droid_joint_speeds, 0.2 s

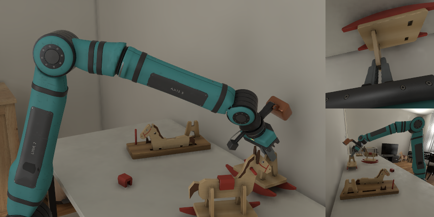R joints 53 11 100 29 42 -50, 593 -591 885, 55 -20 -81, 34 94 0, 8. Camera -505 -1079 1410, 72 62 -30, 65 -76 0

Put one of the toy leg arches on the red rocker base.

[0.00, 0.00, 0.02, 0.01, -0.02, -0.02, 1.00]
